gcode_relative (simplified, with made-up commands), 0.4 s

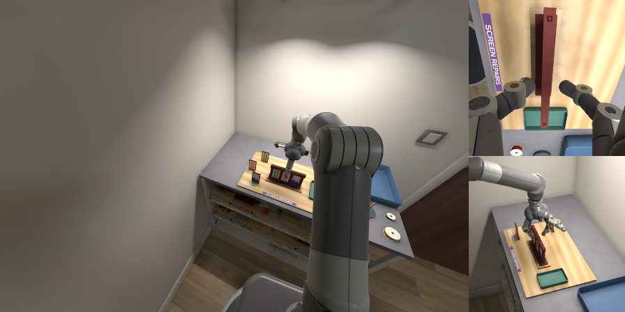R 695 93 151, 5 -1 -100, 99 -11 5, 34, tips 0 -29 176, 30 122 159, 0 28 178, -30 125 157. Camera 20 184 782, 70 24 -67, 32 -95 0

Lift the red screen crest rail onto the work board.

G91 G1 X0.5 Y-0.4 Z-12.3 A0.0 B0.0 C0.0 S18.2
M100 (thumb) 0.0 8.3 0.0
M100 (middle) 0.0 -7.4 0.0
